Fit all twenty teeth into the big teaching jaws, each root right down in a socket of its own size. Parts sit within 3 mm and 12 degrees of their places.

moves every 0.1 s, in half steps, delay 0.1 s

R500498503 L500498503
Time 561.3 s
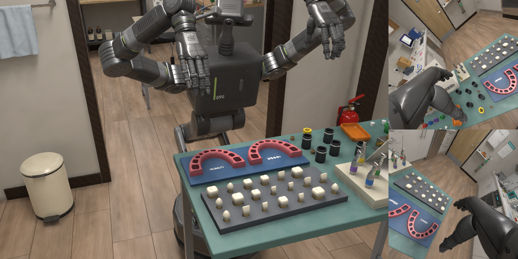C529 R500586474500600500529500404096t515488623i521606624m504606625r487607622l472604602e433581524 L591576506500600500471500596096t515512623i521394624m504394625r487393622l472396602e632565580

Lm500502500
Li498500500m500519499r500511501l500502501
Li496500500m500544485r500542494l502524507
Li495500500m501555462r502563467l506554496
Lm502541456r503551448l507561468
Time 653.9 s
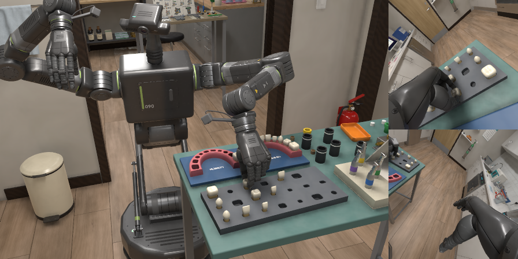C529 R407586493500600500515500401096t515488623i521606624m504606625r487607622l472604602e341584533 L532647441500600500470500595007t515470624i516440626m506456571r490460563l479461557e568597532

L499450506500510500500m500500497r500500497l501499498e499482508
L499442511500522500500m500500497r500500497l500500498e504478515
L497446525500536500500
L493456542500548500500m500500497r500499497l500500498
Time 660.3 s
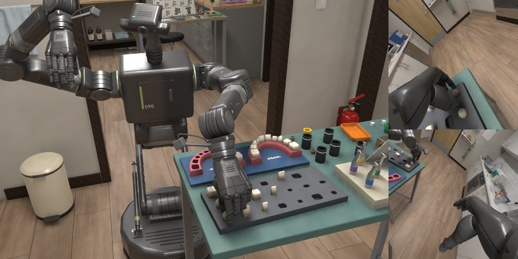C529 R407586493500600500515500401096t515488623i521606624m504606625r487607622l472604602e341584533 L514647410500600500471500596009t515471624i516438626m506457574r490460566l478461559e531604509

Lt500499500i501503499
Lt500495499i501506498m500500499r500500499
Lt500490497i501510496m500500497r500500497l501499498
L500496503t501488496i501512496
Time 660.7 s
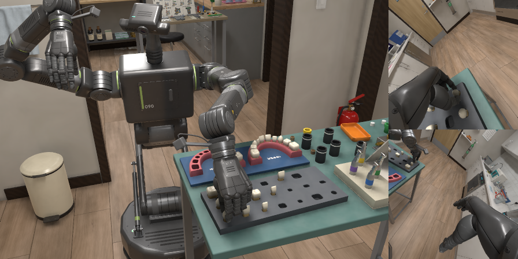C529 R407586493500600500515500401096t515488623i521606624m504606625r487607622l472604602e341584533 L514647410500600500471500596007t515471625i516441626m506457574r490460566l478461559e530604509

L501480502i502511496m500500497r500500497l501499497
L501464504t502488497i502512496m500500497r500500497
L503448510500506500500m500500497l500500498
L504444520500512500500m500500497r500500497l500500498e516466513
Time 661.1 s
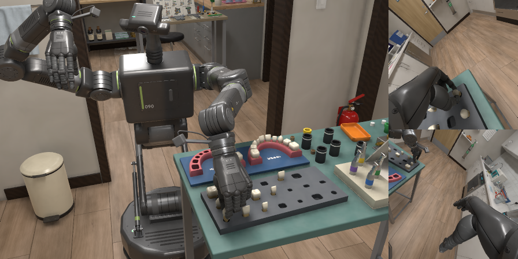C529 R407586493500600500515500401096t515488623i521606624m504606625r487607622l472604602e341584533 L514644410500600500471500596005t515469624i516442626m507457570r490460562l479460556e529602509

L505446542500522500500e556460524
L507456566500528500500m500500497r500499497l500499498e594464543
L510470589500532500500e615468556
L511482606500534500500m500500497r500499498l500499498e613478563
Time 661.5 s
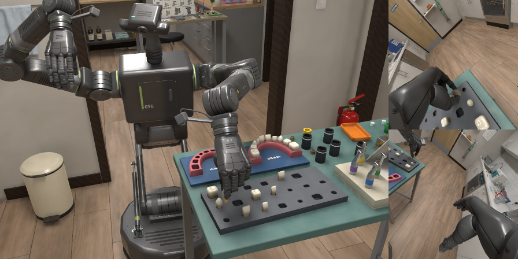C529 R407586493500600500515500401096t515488623i521606624m504606625r487607622l472604602e341584533 L515634417500600500484500599005t515469624i516442626m507456567r490460559l479460554e541595515

L509490619501536502500e610488573
L509494626501538502500m500499498r500499498l500499498e604500578
L510498631501540502500e597510581
L511500632503540500500e584512582
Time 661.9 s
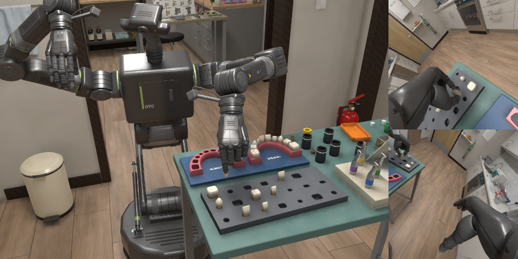C529 R407586493500600500515500401096t515488623i521606624m504606625r487607622l472604602e341584533 L517631440500600499509501600005t515469624i516442626m507456564r490459557l478458552e564591530

L510498631503540500500m500499499r499498499
L510498631503540500500
L509502616503536500500
L508504596503532500500
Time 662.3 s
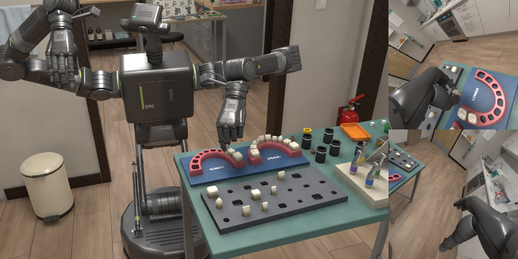C529 R407586493500600500515500401096t515488623i521606624m504606625r487607622l472604602e341584533 L519632467501600499537501593006t515469624i516442626m507455563r490457556l478458551e580595548

L504504566501522502500e525514544
L503502536501514502500
L500500516
hold
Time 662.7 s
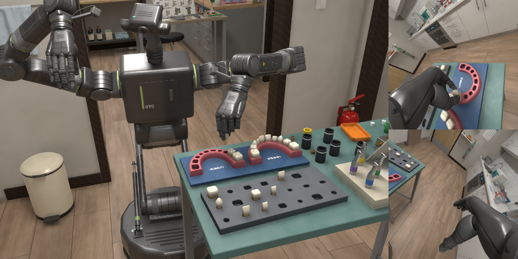C529 R407586493500600500515500401096t515488623i521606624m504606625r487607622l472604602e341584532 L520632482500600499552501585006t515469624i516442626m507454563r490457555l478458551e587599558

Lt503487496
hold
L500498503
L498514501503500497500
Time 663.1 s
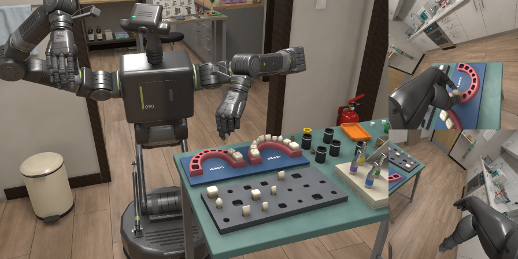C529 R407586493500600500515500401096t515488623i521606624m504606625r487607622l472604602e341584532 L520633482500600500553500585006t516469624i516442626m507454563r490457555l478458551e587599558

L497534500507500492500
L497542500
L498538501503500497500t501488497
L500528503
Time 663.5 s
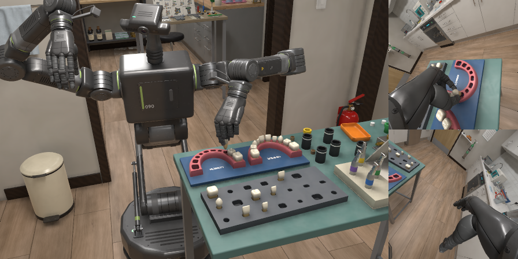C529 R407586493500600500515500401096t515488623i521606624m504606625r487607622l472604602e341584532 L519638482503600503553496585006t516469624i516441626m507454563r490457555l478458551e586600556

L501522502
L501516502
L500514503
L500508503
